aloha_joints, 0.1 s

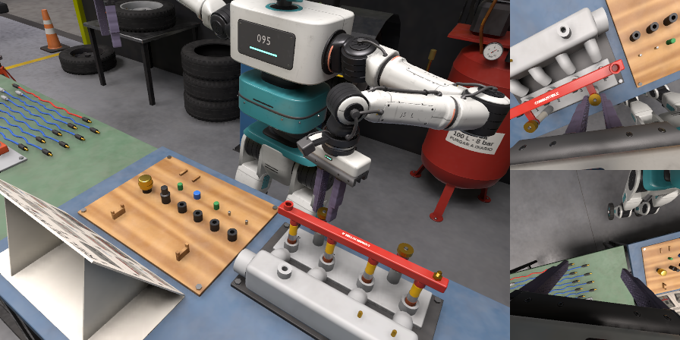R joints 165 75 -136 98 -70 114 -145, 350 -460 308, 0 0 -100, 26 97 0, 128. L joints 68 82 -61 122 91 -97 -149, 352 375 116, 0 0 -100, -14 -99 0, 28. Torso joints 394. Base. Camera 897 636 651, -61 -53 -60, -67 74 4
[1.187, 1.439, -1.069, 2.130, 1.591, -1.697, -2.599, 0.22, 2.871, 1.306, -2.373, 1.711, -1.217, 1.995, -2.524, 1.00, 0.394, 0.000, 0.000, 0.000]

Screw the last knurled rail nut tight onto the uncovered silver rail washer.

[1.178, 1.440, -1.060, 2.129, 1.591, -1.697, -2.868, 0.00, 2.871, 1.306, -2.373, 1.711, -1.216, 1.995, -2.524, 1.00, 0.394, 0.000, 0.000, 0.000]
